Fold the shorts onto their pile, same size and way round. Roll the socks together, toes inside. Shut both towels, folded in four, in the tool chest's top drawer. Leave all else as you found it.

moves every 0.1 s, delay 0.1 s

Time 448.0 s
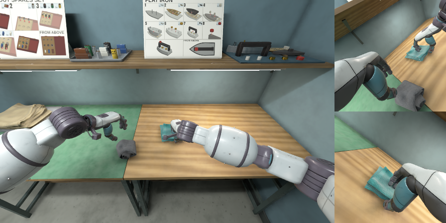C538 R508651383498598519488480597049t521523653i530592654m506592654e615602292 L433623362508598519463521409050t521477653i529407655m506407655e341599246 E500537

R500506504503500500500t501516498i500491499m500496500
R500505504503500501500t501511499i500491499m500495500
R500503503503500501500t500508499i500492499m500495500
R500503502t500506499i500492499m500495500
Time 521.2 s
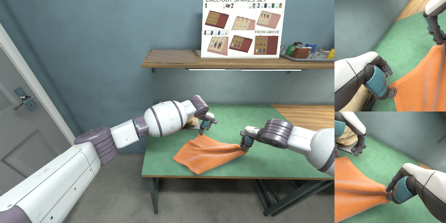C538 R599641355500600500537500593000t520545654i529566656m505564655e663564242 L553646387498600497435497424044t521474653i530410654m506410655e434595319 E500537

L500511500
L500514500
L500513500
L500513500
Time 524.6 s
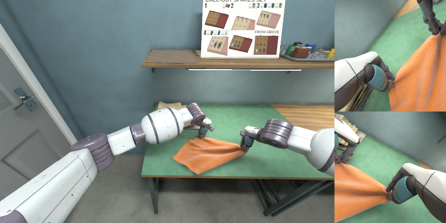C538 R599642355500600500537500593000t520545654i529566656m505564655e663564242 L550655384498600498435497424000t521454654i530437655m505436656e430601316 E500537

hold
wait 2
L500501499
R499498501 L498496498501499499500t503475492i499510496m501509496
R497497502501500500500 L497490497501498499500t503474491i499511495m501509495
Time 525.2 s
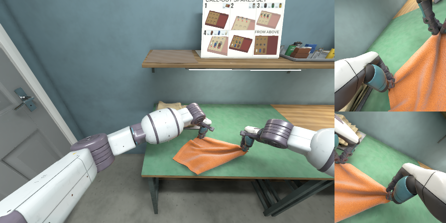C538 R599641355500600500537500593000t520545654i529566656m505564655e663564242 L549654384498600498435497424000t521454654i529442653m505437655e430601316 E500537

R496496502501499500500 L496486496501497499500e491495501
R497496502 L497484496502498498500
R497496502501499499500 L497485496502498498500m502510495
R497496502 L496486496502498499500
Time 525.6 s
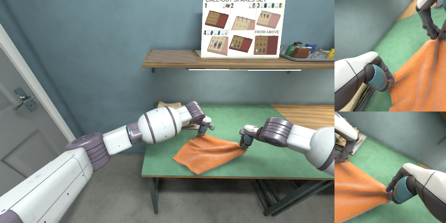C538 R598640356500600501536499593000t520545654i529566656m505564655e662564243 L548648382500600500437501422000t520453654i527440654m505436655e427600316 E500537

R496493502502499500500 L494486495502497499500
R494491501503498499500 L492486495502497498500
R493490500503498499500 L491487494502497498500
R493490500503498499500 L490487494503497499500
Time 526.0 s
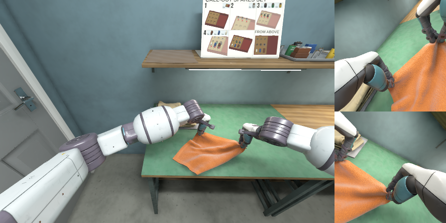C538 R595636356501600505533495594000t520545654i529566656m505564655e662564243 L545642380503600504442505419000t520453654i527440654m506436656e421600315 E500537

R494490501503498499500 L490486494503497499500
R494490501503497499500 L490487494502497498500
R494490501503497499500 L490487494502497498500e487498498
R494490501503498499500 L491487494502497498500e489497499
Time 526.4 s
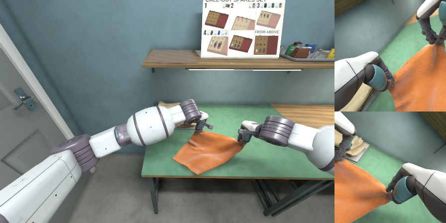C538 R593632357503600509530491595000t521545654i529566656m505564655e663563243 L541636377505600508445509417000t520453654i527440654m506436656e417600313 E500537

R494489501503498499500 L491486494503496499500e489498498
R494490500503498499500 L491488494502497499500
R496494500 L495492497501498499500
hold
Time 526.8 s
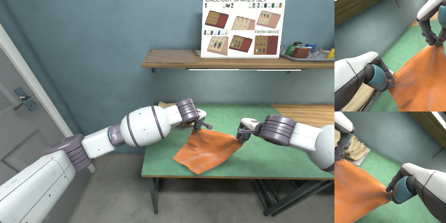C538 R591628357504599513527486595000t521545654i529566656m505564655e663563243 L537631375507599512449514415000t520453654i527440654m506436656e412599313 E500537

hold
hold
hold
hold
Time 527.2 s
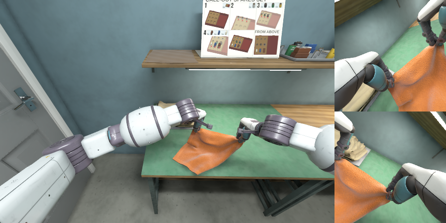C538 R590628357504599513527486595000t521545654i529566656m505564655e663563243 L537630375507599512450514415000t520453654i527440654m506436656e411599312 E500537

hold
hold
hold
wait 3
R496493500502498500500 L494493497502498499500
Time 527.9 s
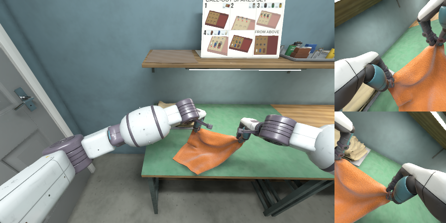C538 R590628357504599513527486595000t521545654i529566656m505564655e663563243 L537630375507599512450514415000t520453654i527440654m506436656e411599312 E500537

R491485501504497499500 L488485494503497499500
R488482501504497499500e500495503 L486481493504496499500
R488483500504497499500 L487481493504496498500
R490483501504497499500 L487483494503496498500
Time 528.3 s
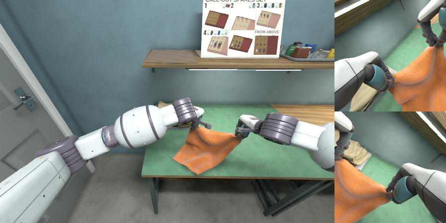C538 R587622358504598518523481596000t521546654i529566656m505564655e663562243 L533624373508598517454519413000t520453654i527440654m506436656e408599311 E500537

R490484501504496499500 L488483494503496498500
R489483501504496499500 L488482494504496499500e489495498
R489483501504497500500 L487483494504496499500e489494498
R489482501504497500500 L487482494503496498500e490496498
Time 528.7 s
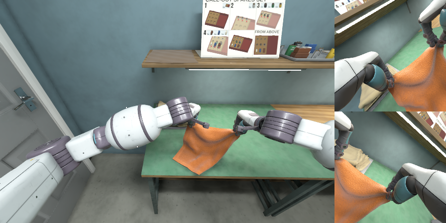C538 R582614358505597524517475595000t521546654i529566656m505564655e663561243 L527616371510597523460525412000t520453654i527440654m506436656e402599310 E500537

R489483501504497499500 L487483494503496498500e489498497
R489483501504497499500 L487482495504496499500
R488483500504496500500 L487482495504496499500
R488483500504496500500 L488482495503496499500
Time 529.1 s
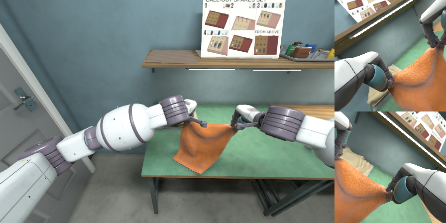C538 R576606359504595531512469594000t521546654i529566656m505564655e663560245 L521607368511595530467532411000t520453654i527440654m506436656e397597308 E500537

R489481501504496500500 L487482495503496500500
R488481502503496500500 L488482495503496500500
R488482501503496500500 L488483495503496499500e492493500
R488483501504497500500 L487483496503496499500
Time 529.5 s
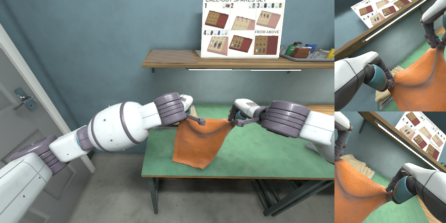C538 R572599360502593535507464593000t521546654i529567656m505564655e662559246 L516600367511593534472536411000t520453654i527440654m506435656e395596308 E500537

R489482501504497500500t503525491 L487482495504497499500
R488482501504496500500 L487482495504497499500
R488482501504496500500 L488483495503496499500
R489483500504497500500 L489483495503496500500
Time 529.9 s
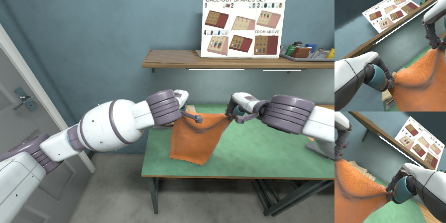C538 R567591360500591541502459591000t521546654i529567656m505564655e662559247 L510592365511591540477541412000t520453654i527440654m506435656e391593307 E500537

R491483500503497500500e499494504 L489483496503497500500
R491483500503497500500 L489483496503497500500e494491501
R490483500503497500500 L489483496503497500500e495490501
R490484500503496500500 L490483496503497499500e496492501
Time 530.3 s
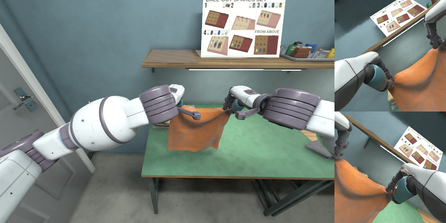C538 R562583360499589546498454589000t521546654i529567656m505564655e661557249 L506584363509589545482546413000t520453654i527440654m506435656e388591307 E500537

R491485500503497500500 L491486496502497499500e497494501
R494490500 L494491498501498500500
hold
L500500500
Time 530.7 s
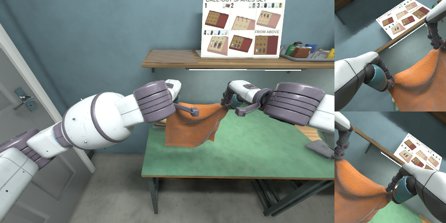C538 R559578360497588548495452587000t521546654i529567656m505564655e661557251 L502579362508588547485548414000t520453654i527440654m506435656e387588307 E500537

hold
hold
hold
hold
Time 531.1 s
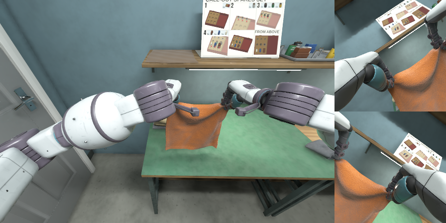C538 R559578360497588548495452587000t521546654i529567656m505564655e661557251 L502579362508588547485548414000t520453654i527440654m506435656e387588307 E500537

R500500500500499500500
hold
hold
hold
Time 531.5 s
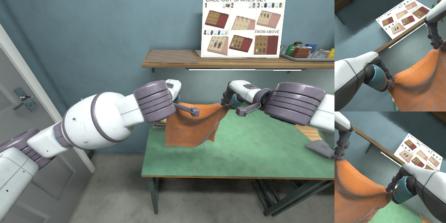C538 R559578360497588548495452587000t521546654i529567656m505564655e661557251 L502579362508588547485548414000t520453654i527440654m506435656e387588307 E500537

hold
hold
hold
hold
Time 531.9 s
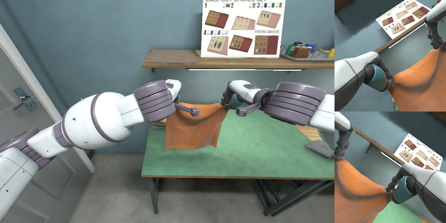C538 R559578360497588548495452587000t521546654i529567656m505564655e661557251 L502579362508588547485548414000t520453654i527440654m506435656e387588307 E500537

hold
hold
hold
hold
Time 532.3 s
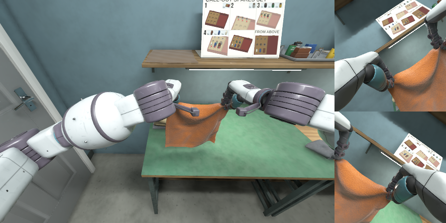C538 R559578360497588548494452587000t521546654i529567656m505564655e661557251 L502579362508588547485548414000t520453654i527440654m506435656e387588307 E500537

hold
hold
hold
hold
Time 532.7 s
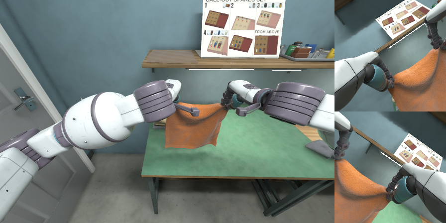C538 R559578360497588548494452587000t521546654i529567656m505564655e661557251 L502579362508588547485548414000t520453654i527440654m506435656e387588307 E500537

hold
hold
hold
hold
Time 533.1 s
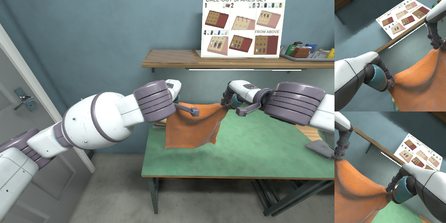C538 R559578360497588548494452587000t521546654i529567656m505564655e661557251 L502579362508588547485548414000t520453654i527440654m506435656e387588307 E500537

hold
hold
hold
hold
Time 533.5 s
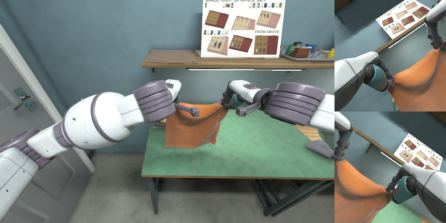C538 R559578360497588548494452587000t521546654i529567656m505564655e661557251 L502579362508588547485548414000t520453654i527440654m506435656e387588307 E500537

hold
hold
hold
hold
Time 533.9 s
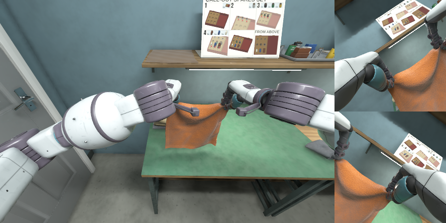C538 R559578360497588548494452587000t521546654i529567656m505564655e661557251 L502579362508588547485548414000t520453654i527440654m506435656e387588307 E500537

hold
hold
hold
hold
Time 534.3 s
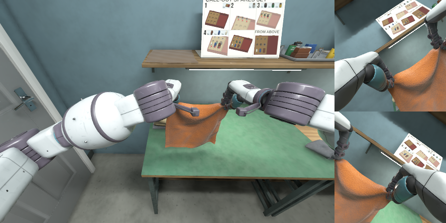C538 R559578360497588548494452587000t521546654i529567656m505564655e661557251 L502579362508588547485548414000t520453654i527440654m506435656e387588307 E500537

hold
hold
hold
hold
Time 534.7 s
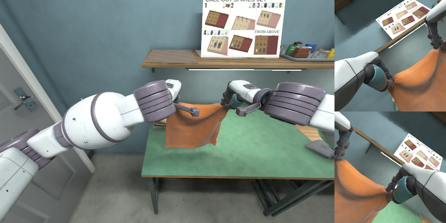C538 R559578360497588548494452587000t521546654i529567656m505564655e661557251 L502579362508588547485548414000t520453654i527440654m506435656e387588307 E500537

hold
hold
hold
hold
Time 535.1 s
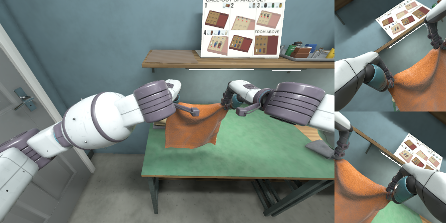C538 R559578360497588548494452587000t521546654i529567656m505564655e661557251 L502579362508588547485548414000t520453654i527440654m506435656e387588307 E500537

hold
hold
R500504509502500500500 L500502509502500500500
R501508518504500500500 L500503519504500499500
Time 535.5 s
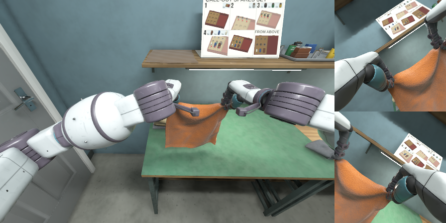C538 R559578361497587549494451587000t521546654i529567656m505564655e661557251 L502579362508587548485548414000t520453654i527440654m506435656e387588307 E500537

R501511523505500500500 L500505524505500499500
R502512523505500500500 L501506523505500499500e498503497
R501513519504500501500 L501508519504500499500e498504497
R501514516504500501500 L500510516504500499500e498506495
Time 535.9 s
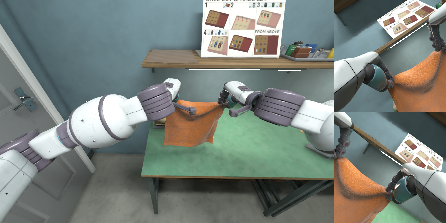C538 R560582370497584554495446584000t521546654i529567656m505564655e659560254 L503581372509584553486554417000t520453654i527440654m505435656e386589306 E500537

R501515515504500500500 L500512515504500499500e498508495
R500516513504500500500 L500511513504500499500e498507495
R500516504501500500500 L500513504501500500500
R500514494498500500500 L500512494498500500500
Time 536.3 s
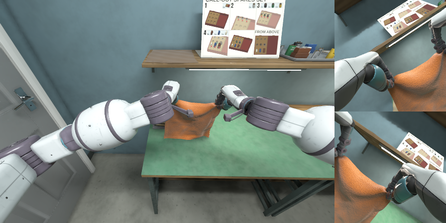C538 R560589377496581558495442581000t521546654i529567656m505564655e658565256 L503586378510581557486558420000t519453654i527440654m505435656e385592304 E500537

R500514488497500500500 L500513489497500500500
R499514487497500500500 L500513488497500501500
R499516486496500500500 L500515486496500501500
R500517485495500499500 L500517484495500501500e498505496
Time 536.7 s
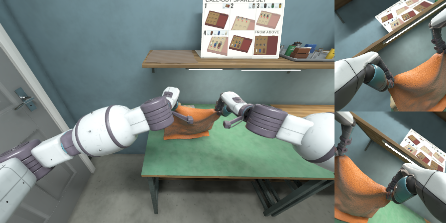C538 R560595372496584554495446584000t521546654i529567656m505564655e658566254 L503592374509584554486554417000t520453654i527440654m505435656e385595303 E500537

R500517483494500499500 L499518483495500501500e498504496
R499518482494500500500 L499517483495500501500e498505496
R499518482495500500500 L500518483494500501500e499507496
R499517483495500500500 L500518483494500501500e500507496
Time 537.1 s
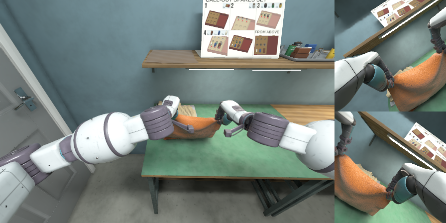C538 R559604364497588547495453588000t521546654i529567656m505564655e659566251 L502600366508588547485548413000t520453654i527440654m506435656e384598301 E500537

R499517484495500500500 L500518483495500501500e500507496
R500518483494500499500 L499518483495500501500e499507495
R500519481494500499500 L499519481494500501500e500507495
R499520479494500500500 L499520480494500501500e500508494
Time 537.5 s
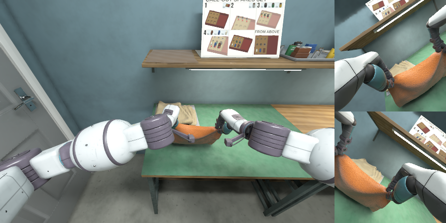C538 R559611356498591540494460591000t521546654i529567656m505564655e660566248 L502608358507591540485541410000t520453654i527440654m506435656e384601298 E500537

R499521479494500500500 L499521479494500501500e500509493
R499520479494500500500 L500521479494500501500e501509494
R499521478494500499500 L500521479494500501500e501509494
R500521479494500499500 L500521479494500501500e501509494
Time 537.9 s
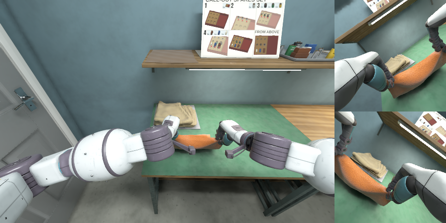C538 R559622345498595531494469595000t521546654i529567656m505564655e661567245 L502619347506595531484532406000t520453654i527440654m506435656e383606295 E500537

R500520479494500500500 L499521479494500501500
R499519480494500500500 L499520480494500502500
R499512488496500500500 L500511488
R500504496 L501504496
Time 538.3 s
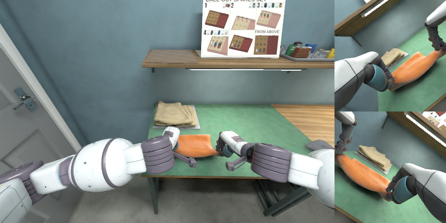C538 R558629338498597524494475597000t521546654i528566656m505563655e662567243 L502626339504597524483525404000t520453654i527440654m506435656e383610292 E500537

hold
hold
hold
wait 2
L500499501
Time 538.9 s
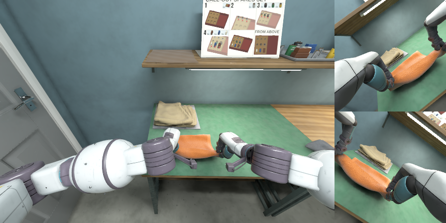C538 R559629337498597524494476597000t521546654i528566656m505563655e662567242 L502627339504597524483524404000t520453654i527440654m506435656e384610292 E500537

hold
hold
hold
R500498510499500500500 L499500507499499500500
R499497520498499500500e496499514 L498500514498498500500
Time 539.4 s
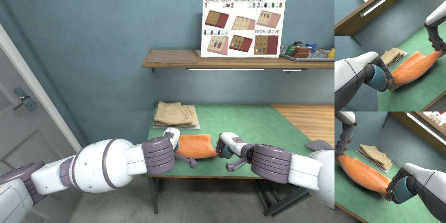C538 R559629337498597524494476597000t521546654i528566656m505563655e662567242 L502626339504597524483524404000t520453654i527440654m506435656e384609292 E500537

R499497524498499499500 L497501517497498500500
R499496524498499499500 L497501517497499500500
R499496522498499500500 L498500517498499500500e500494505
R499495522498499500500 L498500517498498500500
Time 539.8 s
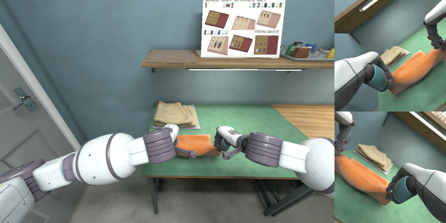C538 R558628346499598521493479598000t521546654i528566656m505563655e660568249 L501627345503598520486520403000t520453654i527440654m506435656e384608293 E500537

R500498521497500500500 L498503517498498500500
R500501521497500500500 L498506519497499500500
R499503520498499500500 L498506520497499500500
R499503519498499500500 L499505520498499500500
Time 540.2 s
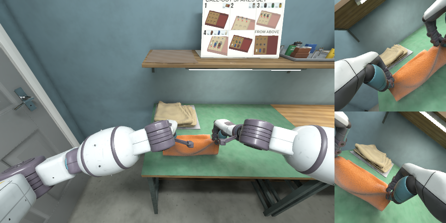C538 R558627356498599516492483598000t521546654i528566656m505563655e657569256 L500628353502599517488517402000t520453654i527440654m506435656e385607295 E500537

R499503519497499500500 L499506519497499501500e504496505
R500503520497500499500 L498507519497498501500e504495506
R500506519497500499500 L498509519498498500500
R500511518497499500500 L498512518497499500500
